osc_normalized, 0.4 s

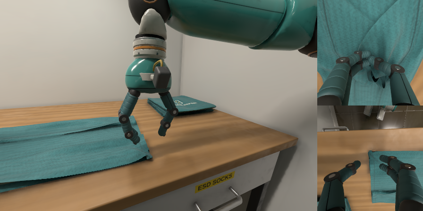R 415 21 64, -1 3 -100, -35 94 3, 43, tips 0 -31 145, 12 30 147, -12 30 147. L 379 533 25, -1 0 -100, 94 34 -1, 0, tips 0 4 141, 12 -7 144, -12 -5 143. Base. Head 0 15. Camera 192 0 183, 97 0 -26, 0 -100 0

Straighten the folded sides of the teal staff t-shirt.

[0.000, 0.000, 0.000, 0.000, 0.000, 0.000, 0.31, 0.000, 0.000, 0.000, 0.000, 0.000, 0.000, 0.000, 0.000, 0.000, -0.035, 0.009, 0.067, 0.000, 0.000, 0.000, 1.00, 0.000, -0.018, -0.003, 0.000, 0.014, 0.002, 0.000, 0.009, 0.000, 0.000, 0.000, 0.000, 0.000, 0.000]
